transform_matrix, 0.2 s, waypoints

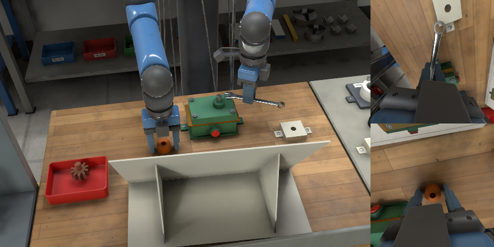R 588 -122 15, 0 0 -100, 11 -99 0, 56. L 485 120 87, -1 0 -100, 92 -40 -1, 14. Base. Camera 1353 -45 839, -72 -1 -70, 2 100 -4
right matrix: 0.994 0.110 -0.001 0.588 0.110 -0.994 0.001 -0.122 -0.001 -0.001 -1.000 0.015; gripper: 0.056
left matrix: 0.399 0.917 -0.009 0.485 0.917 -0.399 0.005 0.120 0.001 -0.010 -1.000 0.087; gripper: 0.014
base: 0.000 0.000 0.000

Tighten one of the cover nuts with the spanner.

right matrix: 0.995 0.104 0.005 0.589 0.104 -0.995 0.001 -0.123 0.005 -0.001 -1.000 0.016
left matrix: 0.673 0.740 0.001 0.505 0.740 -0.673 -0.002 0.110 -0.001 0.002 -1.000 0.087; gripper: 0.000
base: 0.000 -0.001 0.000
